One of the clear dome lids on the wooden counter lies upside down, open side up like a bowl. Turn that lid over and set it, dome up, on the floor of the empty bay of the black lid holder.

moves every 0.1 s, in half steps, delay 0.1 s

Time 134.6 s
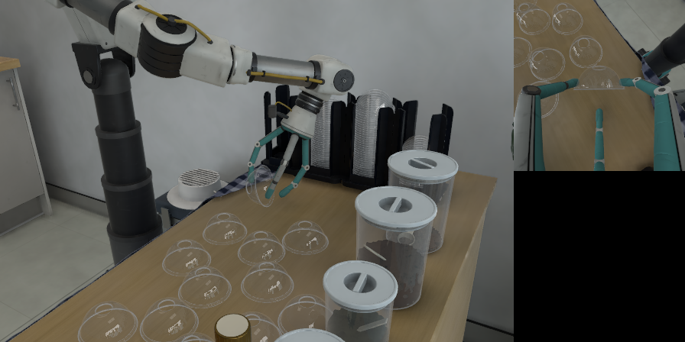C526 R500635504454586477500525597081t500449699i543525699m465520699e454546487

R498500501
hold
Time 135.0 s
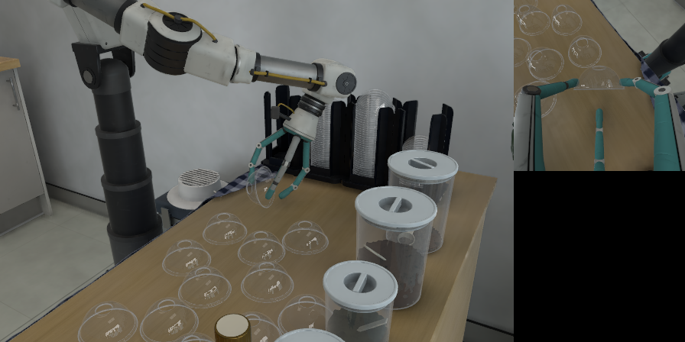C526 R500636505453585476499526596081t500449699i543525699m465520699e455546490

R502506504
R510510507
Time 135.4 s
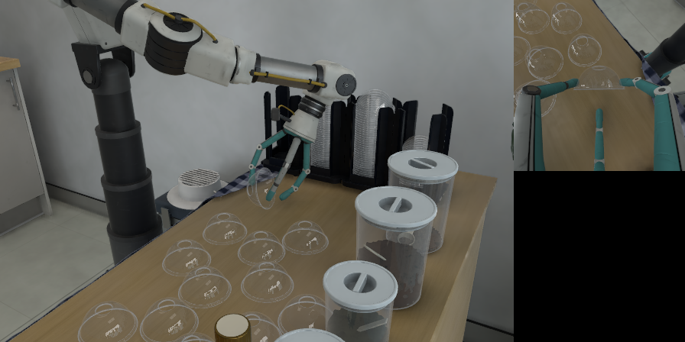C526 R500637505453585476499526596081t500449699i543525699m465520699e456546491

R528508518
R530504517501500497500
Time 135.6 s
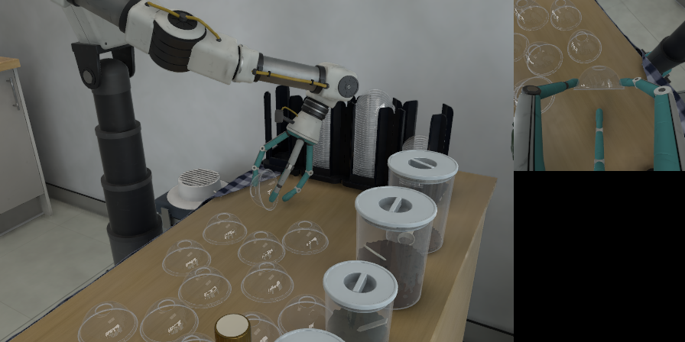C526 R503638506453585477499526596081t500449699i543525699m465520699e457545495

R528504518502500495500
R528502518504500489500
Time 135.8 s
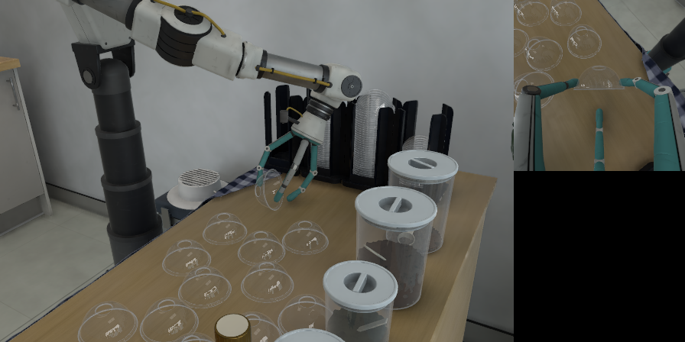C526 R505639507453585477500526597081t500449699i543525699m465520699e460544501

R527502516506500484500
R526502514511500477500
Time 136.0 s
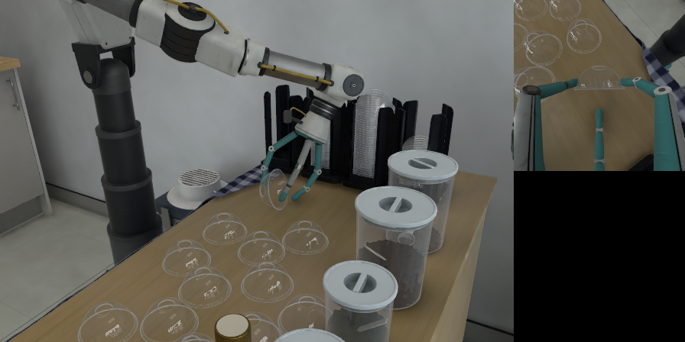C526 R508640509455586478500525597081t500449699i544525699m465520699e461543503

R521504512515500471500t500508500i491494500m503498500
R516504510517500466500i494500500m501499500
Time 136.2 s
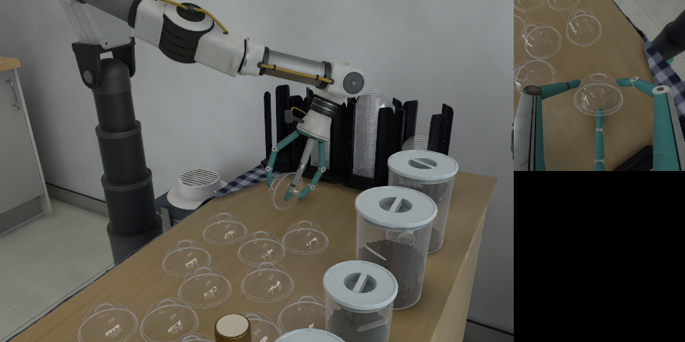C526 R511640510460590480502523597075t500453699i540519699m465520699e460543500

R511504510518500463500t500498500i503506501m494503501
R508502507519500465500
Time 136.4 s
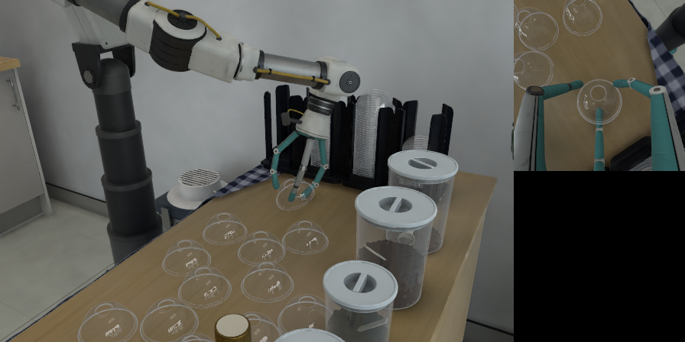C526 R514641511470594485504517598067t500458699i535517699m467519699e456546491

R504500505513500476500
hold
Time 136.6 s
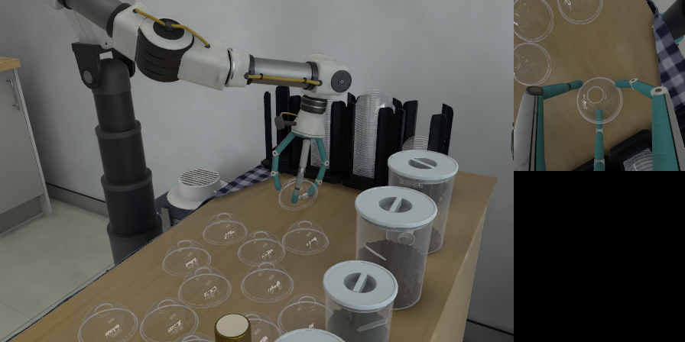C526 R516642512481598490505511599077t500455699i539522700m462522700e451548483

R500498504
hold
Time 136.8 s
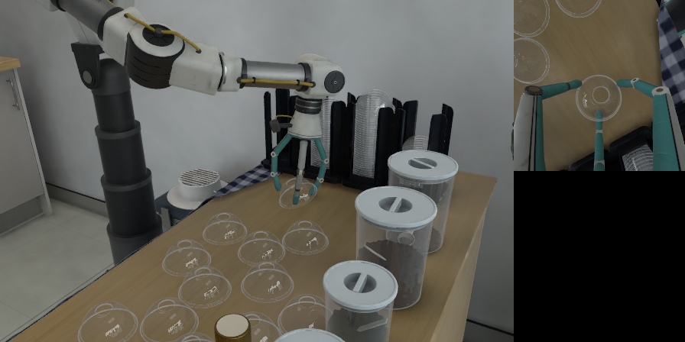C526 R516642512486599493505508600079t500454699i540523700m460523700e448549479

hold
hold
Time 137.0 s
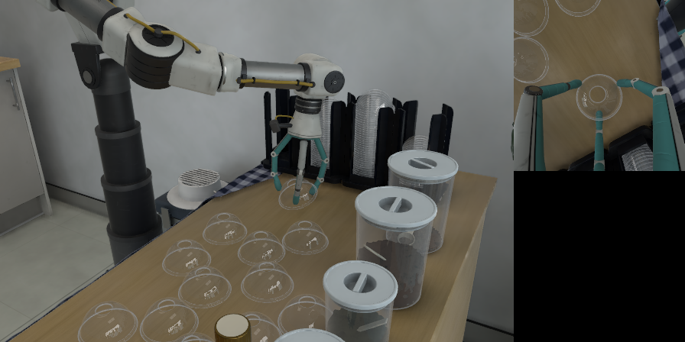C526 R516642513486599493506508600079t500454699i540523700m460523700e448549479

R499502503t500499500i501501500m499501500
R500508504t500493500i506503500m494504500
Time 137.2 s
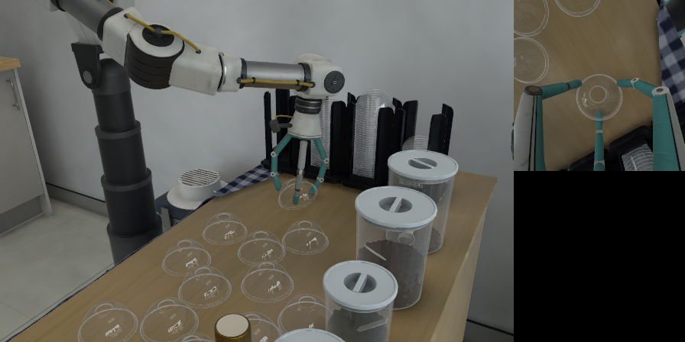C526 R516642513486599493506508600080t500454699i540523700m460523700e448549479

R502512504t500489500i510506500m490506500
R503510505i508505500
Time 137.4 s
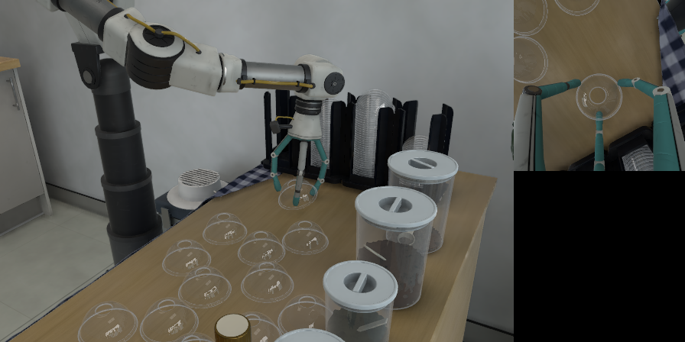C526 R516643513486599493506508600087t500449699i543525700m457525700e448550480

R504506505501500497500
R505502506
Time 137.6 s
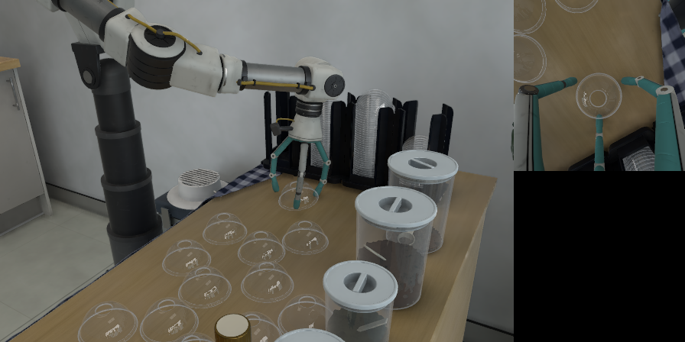C526 R517644513486599493506508600100t500443699i549528700m452528700e449550481

R510500507501500497500
R513500509501500497500m498501500
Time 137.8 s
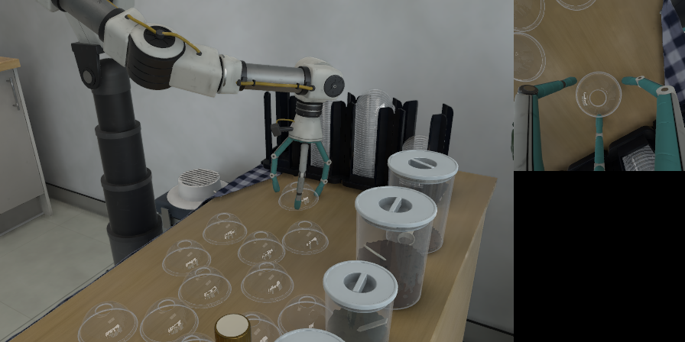C526 R517644513487599493506507600101t500443699i549529700m452528700e448550481

R516498510502500495500
R516496510503500492500m497501500
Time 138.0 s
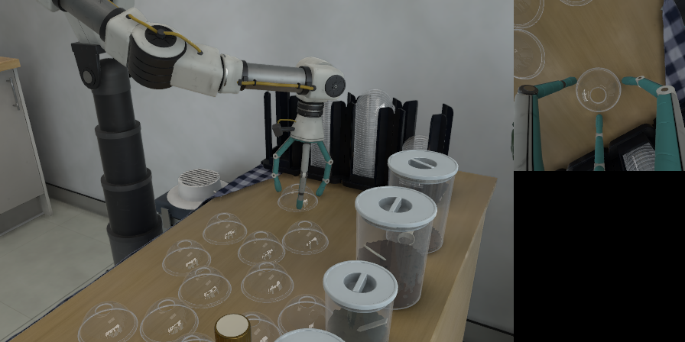C526 R519644514488599494506507600101t500443699i549529700m451528700e449550481

R516494510506500489500m499501500
R514494511508500483500
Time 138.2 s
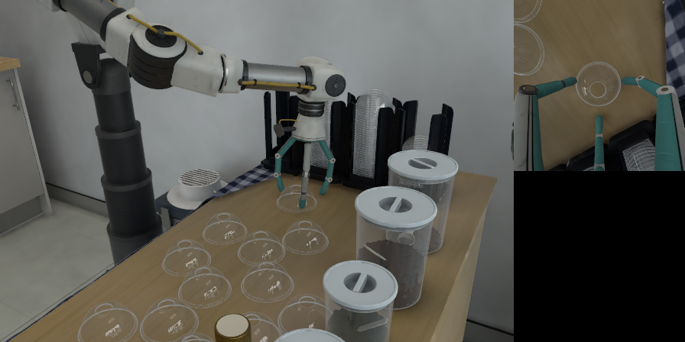C526 R520644515490599495506506600102t500443699i549529700m450529700e449550482

R511492510510500480500m501500500
R510492507511500477500
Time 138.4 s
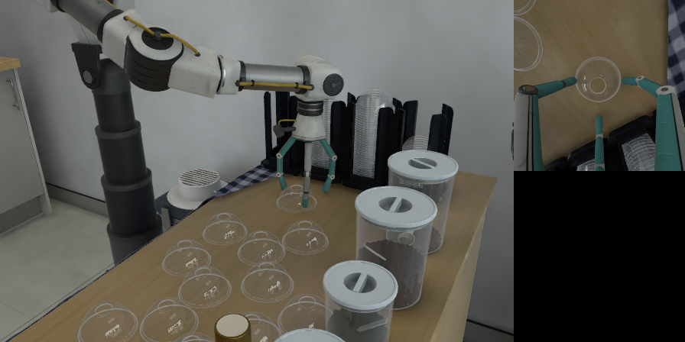C526 R522644516497600498506502600102t500443699i549529700m450529700e446551478

R507492506510500480500
R504496503508500485500
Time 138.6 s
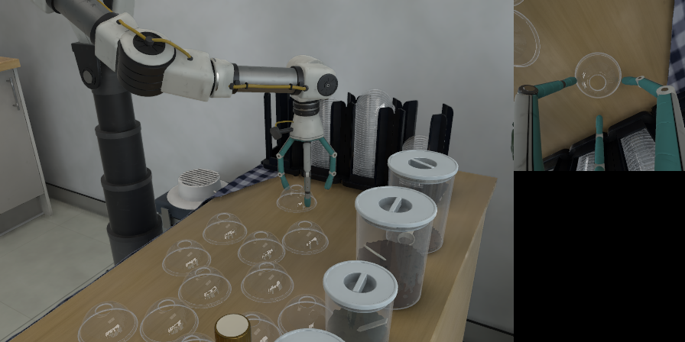C526 R524643517504600502506498600102t500443699i549529700m450529700e443553475

hold
R499498503
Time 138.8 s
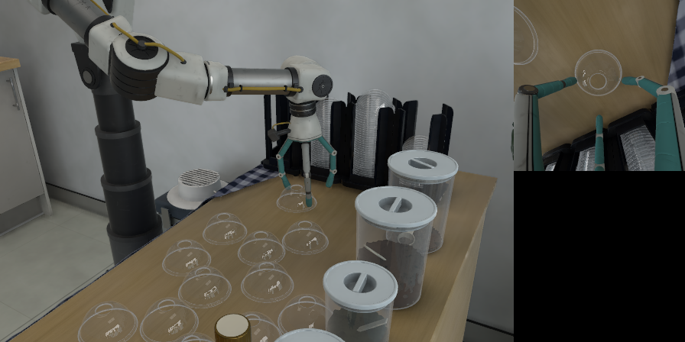C526 R524643517507600504506496600102t500443699i549529700m450529700e441553473

hold
hold
hold
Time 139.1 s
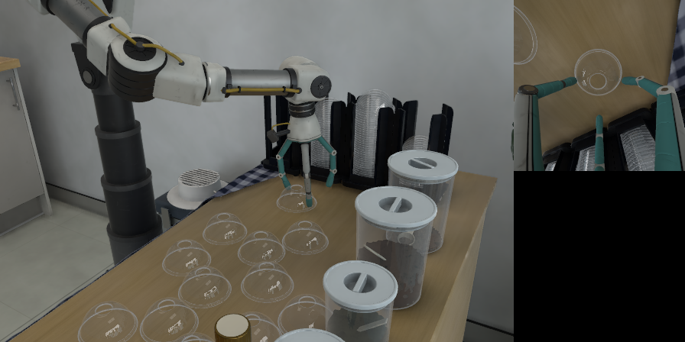C526 R524643517508600504506495600102t500443699i549529700m450529700e441553473

hold
hold
R499500503
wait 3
